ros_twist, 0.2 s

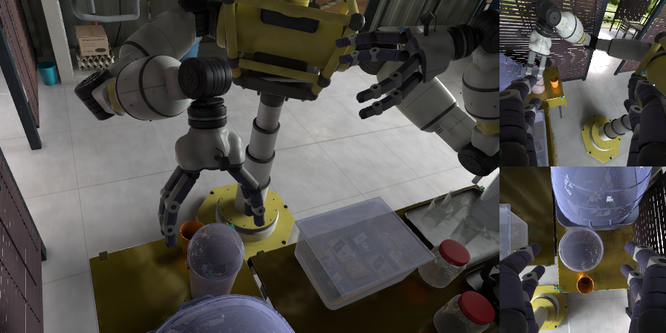R 824 -81 276, 37 21 -91, 51 -86 2, 189, tips 30 -108 235, 29 107 234, -29 107 235, -29 -108 234. L 442 202 538, 13 -86 -49, -96 -23 15, 202, tips 29 117 235, 29 -117 234, -29 -117 234, -29 117 235. Camera 1330 -10 932, -74 -2 -67, -15 98 15

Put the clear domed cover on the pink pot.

right_twist: {linear: {x: -0.132, y: -0.082, z: 0.102}, angular: {x: -0.03, y: -0.01, z: -0.03}}
right_gripper: {position: 0.190}
right_thumb: {thumb_x: 0.000, thumb_y: 0.000, thumb_z: 0.000}
right_index: {index_x: 0.000, index_y: 0.000, index_z: 0.000}
right_middle: {middle_x: 0.000, middle_y: 0.000, middle_z: 0.000}
right_ring: {ring_x: 0.000, ring_y: 0.000, ring_z: 0.000}
left_twist: {linear: {x: 0.000, y: 0.000, z: 0.000}, angular: {x: 0.00, y: 0.00, z: 0.00}}
left_gripper: {position: 0.202}
left_thumb: {thumb_x: 0.000, thumb_y: 0.000, thumb_z: 0.000}
left_index: {index_x: 0.000, index_y: 0.000, index_z: 0.000}
left_middle: {middle_x: 0.000, middle_y: 0.000, middle_z: 0.000}
left_ring: {ring_x: 0.000, ring_y: 0.000, ring_z: 0.000}
